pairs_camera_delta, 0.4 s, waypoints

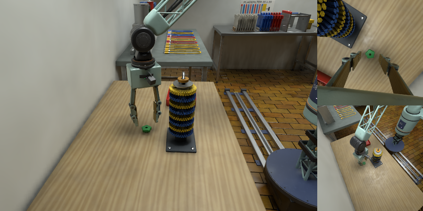R -55 55 907, 1 87 48, -95 16 -27, 75. Camera 561, -2 -87 -49

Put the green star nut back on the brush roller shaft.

position x=+1 y=+35 z=+20 rotation rx=+0.0 ry=+1.2 rz=+0.6
